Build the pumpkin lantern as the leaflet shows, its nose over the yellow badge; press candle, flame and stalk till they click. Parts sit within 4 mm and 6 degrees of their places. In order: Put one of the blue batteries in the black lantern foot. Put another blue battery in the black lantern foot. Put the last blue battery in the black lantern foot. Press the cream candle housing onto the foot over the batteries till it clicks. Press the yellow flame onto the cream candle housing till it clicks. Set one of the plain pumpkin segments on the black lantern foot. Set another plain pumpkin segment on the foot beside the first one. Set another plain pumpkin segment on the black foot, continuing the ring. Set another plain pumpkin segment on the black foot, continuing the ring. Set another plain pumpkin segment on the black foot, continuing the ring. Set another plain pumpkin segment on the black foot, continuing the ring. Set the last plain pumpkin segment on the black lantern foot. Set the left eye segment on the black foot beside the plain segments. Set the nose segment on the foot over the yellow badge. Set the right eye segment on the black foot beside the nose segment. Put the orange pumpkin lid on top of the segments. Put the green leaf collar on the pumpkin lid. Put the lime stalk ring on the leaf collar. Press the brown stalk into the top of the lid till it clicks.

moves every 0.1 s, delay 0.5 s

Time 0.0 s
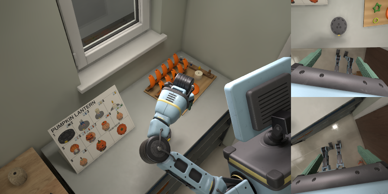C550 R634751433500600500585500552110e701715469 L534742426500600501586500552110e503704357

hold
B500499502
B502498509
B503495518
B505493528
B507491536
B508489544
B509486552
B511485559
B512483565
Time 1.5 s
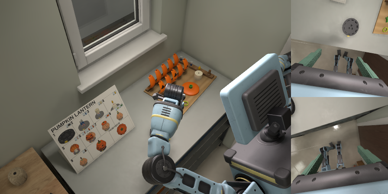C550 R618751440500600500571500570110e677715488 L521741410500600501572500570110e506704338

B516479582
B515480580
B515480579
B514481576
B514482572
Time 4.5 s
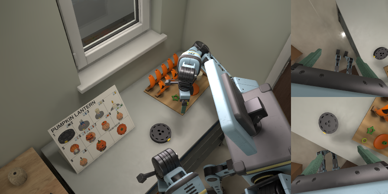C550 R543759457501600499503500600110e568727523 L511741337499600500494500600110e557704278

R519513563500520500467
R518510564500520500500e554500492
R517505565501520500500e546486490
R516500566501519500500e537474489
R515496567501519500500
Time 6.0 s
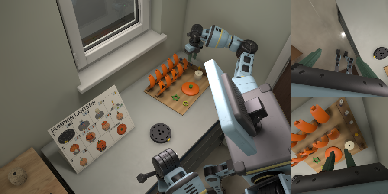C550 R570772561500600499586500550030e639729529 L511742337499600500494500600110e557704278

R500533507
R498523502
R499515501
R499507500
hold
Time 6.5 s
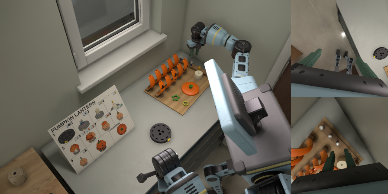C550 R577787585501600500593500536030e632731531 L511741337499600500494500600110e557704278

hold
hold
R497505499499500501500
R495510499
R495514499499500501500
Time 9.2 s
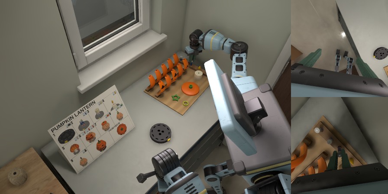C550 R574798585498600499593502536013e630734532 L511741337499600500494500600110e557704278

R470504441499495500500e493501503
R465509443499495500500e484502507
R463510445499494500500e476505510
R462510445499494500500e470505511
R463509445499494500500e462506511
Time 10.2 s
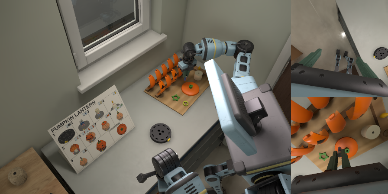C550 R555788531500600499586501551013e633730531 L511742337499600500494500600110e557704278

R468499443500494500500
R469499442500495500500
R469500441500495500500
R470501441500495501500e439511475
R473502441499496501500e443509470
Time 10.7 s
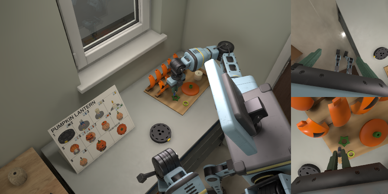C550 R537790501500600499580501561013e606736535 L511742337499600500494500600110e557704278

R478504446499497500500e450508468
R483508452500497500500e459508470
R490513463
R497517474
R502516485
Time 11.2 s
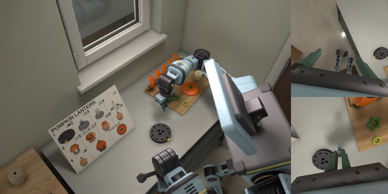C550 R520790469501600499573500568013e572744526 L511741337499600500494500600110e557704278

R503511493
R502505498
hold
hold
R499504500
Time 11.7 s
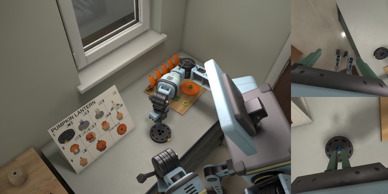C550 R513796446501600499570500571013e552749512 L511742337499600500494500600110e557704278

R499509500499500500500
R499510500
R500508500
hold
R500501500
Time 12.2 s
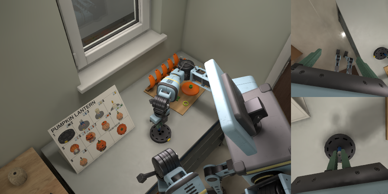C550 R513799444500600499570500571013e552751511 L511741337499600500494500600110e557704278

hold
hold
R500503500
R500506500
R500507500
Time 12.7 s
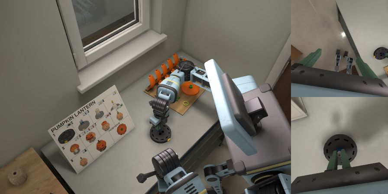C550 R513803444500600498570501571013e552752511 L511742337499600500494500600110e557704278

R500505500500500500510
R500503500500500500508
hold
hold
R500498500
R500492500
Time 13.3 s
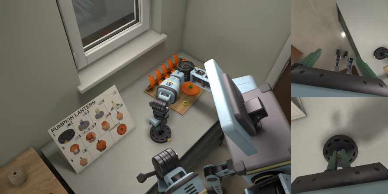C550 R513805444501600498570501571013e552753511 L511742337499600500494500600110e557704278

R500485501
R502478505
R504474512500501500500
R509473527500502500500
R515475542500503500500
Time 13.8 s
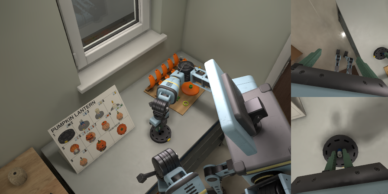C550 R513805444501600498570501571021e552753511 L511742337499600500494500600110e557704278

R518478553500504500500
R519481558500504500509
R520485560500504500500
R520487560501505499500
R520487560501505499500
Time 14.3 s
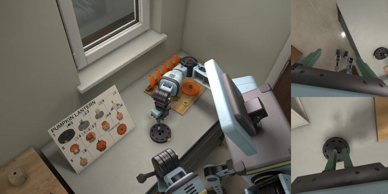C550 R516792452500600498572501570021e556748516 L511742337499600500494500600110e557704278

R520487561500505500500
R520487561500506500500
R519487561500506500500e543492505
R519488560500505500500
R520489561501505499500
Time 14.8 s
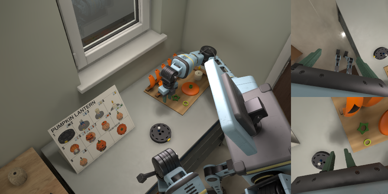C550 R526783484500600499577501563030e584741531 L511742337499600500494500600110e557704278

R522491561501506499500
R522492560501506500500
R522493560501506500500e519500498
R523494561500505500500
R524497560500505500500
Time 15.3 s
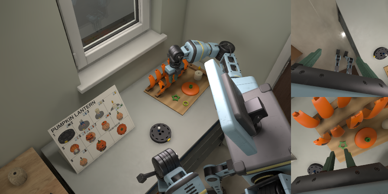C550 R537776517499600498583502555030e609736535 L511742337499600500494500600110e557704278

R524499560501505500500
R524503559501505500500e500500500
R524508558501504500500e495502501
R523517556501504499500e490504502
R521525551501504499500
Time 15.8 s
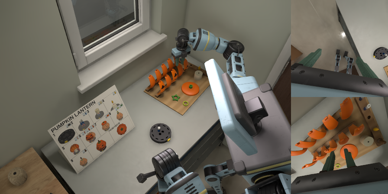C550 R549772550498600498589502546030e622734534 L511742337499600500494500600110e557704278

R515533540501503500500
R511539528
R505537515
R502531507
R500522502
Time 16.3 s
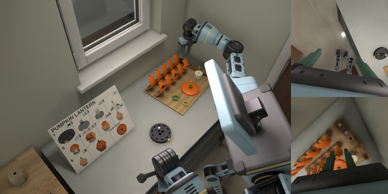C550 R561777582498600498592502539030e621734534 L511741337499600500494500600110e557704278

R499514500
R499507499
hold
hold
hold
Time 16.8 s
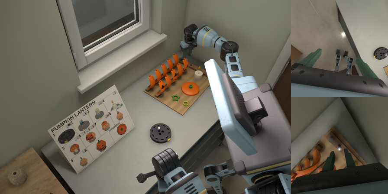C550 R565795593498600499593502537030e616736534 L511742337499600500494500600110e557704278

R500507500
R500513500
R500514500
R500512500500501500494
R500507500
R500502500500500500494
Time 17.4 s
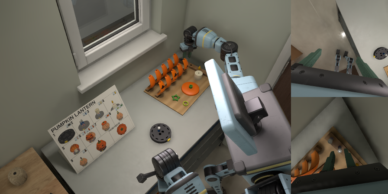C550 R565798592498600499593502537030e616736534 L511741337499600500494500600110e557704278

R500500500500500500494
hold
R500500500500500500494
hold
R500500500500500500496
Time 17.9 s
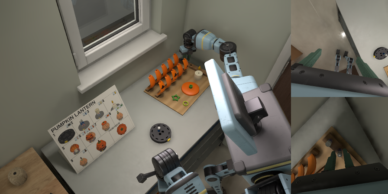C550 R565804592498600499593502536023e615737534 L511742337499600500494500600110e557704278

hold
R500500500500500500496
R500499500500500500504
R500493500
R500486500
R502477498500498500500e508500499
R505470493500496500500
R510465481500493500500
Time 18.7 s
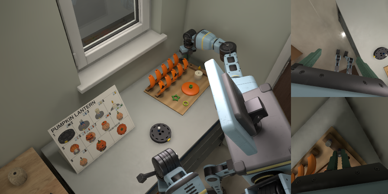C550 R565804592498600499593502536013e615737534 L511742337499600500494500600110e557704278

R516463468500491500500
R516468454500489500500e545491489
R511476444499487500500e542494487
R500486440499485500500e531498489
R490494439499484500500
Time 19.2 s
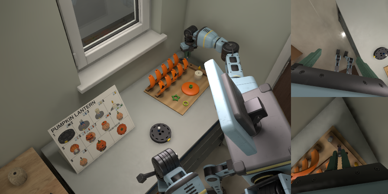C550 R566795591498600499592502539013e619736534 L511742337499600500494500600110e557704278

R481502439498483499500
R475507440498483499500e496502502
R471509442499482500500e486506506
R469510443499482500500
R469510443499482500500
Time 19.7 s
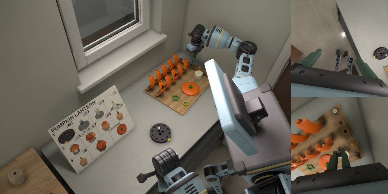C550 R572780566498600500581501558013e640732528 L511741337499600500494500600110e557704278

R470509442499481500500
R470508443499481500500
R472507443499482500500e458509509
R473506442499482500500
R474505442499482501500
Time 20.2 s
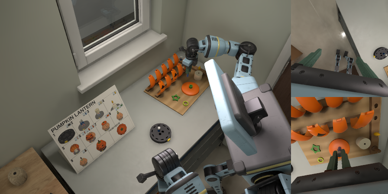C550 R560782535499600500559501581013e637732530 L511741337499600500494500600110e557704278

R475505442499482500500
R476504441500483500500
R477504440500484500500
R478504440499484500500e435510483
R478505441499485500500e436509476
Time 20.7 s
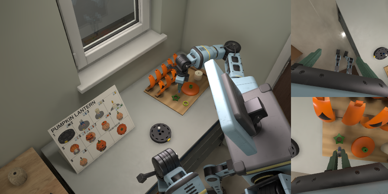C550 R545786503500600499527501596013e615735534 L511742337499600500494500600110e557704278

R478506443500487501500e440510472
R479509448500489501500e448511471
R481511456500490500500e456510470
R484513467499493500500
R487516478499495500500
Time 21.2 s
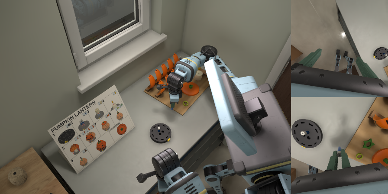C550 R532789471501600499496501600013e582741530 L511742337499600500494500600110e557704278

R490514489
R494510496
R498506499
hold
hold
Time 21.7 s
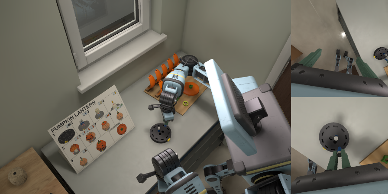C550 R523793447501600500477501597013e555747515 L511742337499600500494500600110e557704278

hold
R499504500
R499508500
R500509500
R500507500
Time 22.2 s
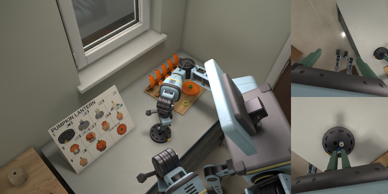C550 R519799443501600499474501597013e553749512 L511741337499600500494500600110e557704278

R500505500
hold
hold
hold
R500502500
R500505500
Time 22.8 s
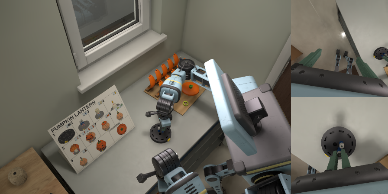C550 R519802442501600499474501597013e553751512 L511742337499600500494500600110e557704278

R500507500
R500506500500499500510
R500503500500499500508
hold
hold
R500499500
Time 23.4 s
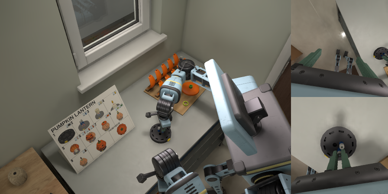C550 R519804442501600499474501597013e553751512 L511742337499600500494500600110e557704278

R500492500
R500485501500501500500
R501478506500502501500
R503475513500504500500
R507475529500508500500
R511476544500511500500
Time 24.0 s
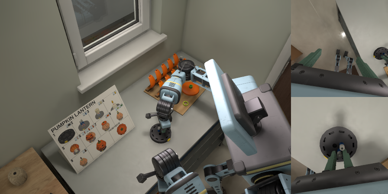C550 R519805442501600499473501596021e553752512 L511742337499600500494500600110e557704278

R515480555500514500500
R516483560500515500509
R517485562500517499500
R517487562500518499500
R518488563501519500500
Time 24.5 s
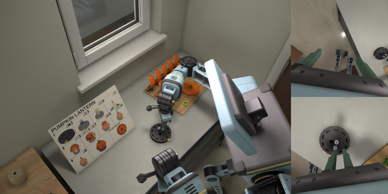C550 R520794449500600499480501598021e558747517 L511742337499600500494500600110e557704278

R519489562501520500500
R520489561500521500500
R520488561500521500500e545495503
R521488561501521499500
R521488561501521499500
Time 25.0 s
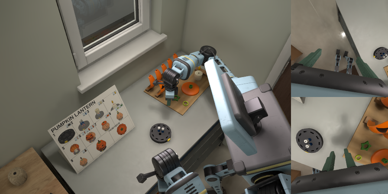C550 R529785481500600498509502600030e587740532 L511742337499600500494500600110e557704278

R522488561500522500500
R522489560500522500500
R521491560501521500500e518499497
R520493561501521500500e511500498
R519496563501521500500e502501500
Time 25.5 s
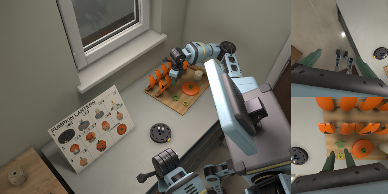C550 R539778514499600498547502589030e613736535 L511742337499600500494500600110e557704278

R516499563501520500500
R512504564501519500500
R508509563501518499500
R505515558501516499500
R502520551501514500500
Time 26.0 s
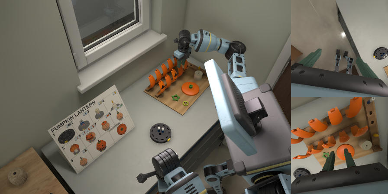C550 R550773547499600498578502563030e625734533 L511742337499600500494500600110e557704278

R501524544501512500500
R500530535501510500500
R498533527501509500500
R498533517502507500500
R497530508502504500500
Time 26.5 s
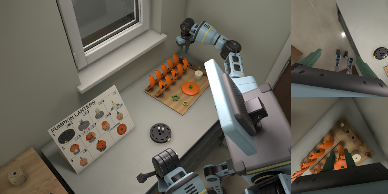C550 R557776581498600498595502532030e616734534 L511742337499600500494500600110e557704278

R498522503501502500500
R498513501
hold
hold
R500500499
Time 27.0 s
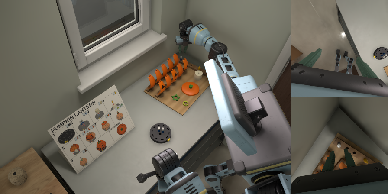C550 R557792599497600498599503513030e599738534 L511742337499600500494500600110e557704278

hold
R500500500
hold
hold
R500507500
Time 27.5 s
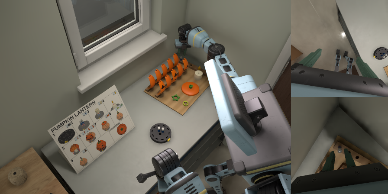C550 R557798600497600499599503511030e598740534 L511742337499600500494500600110e557704278

R500514500
R500515500
R500512501500500500494
R500507501
R500502500500500500494
